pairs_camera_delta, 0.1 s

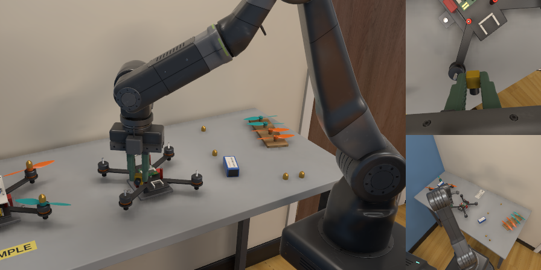R -145 91 970, -3 90 44, 100 6 -4, 18. Camera 624, 3 -89 -45

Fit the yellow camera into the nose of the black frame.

position x=+20 y=-11 z=+37 rotation rx=+1.1 ry=-17.8 rz=-9.0 grip=-18
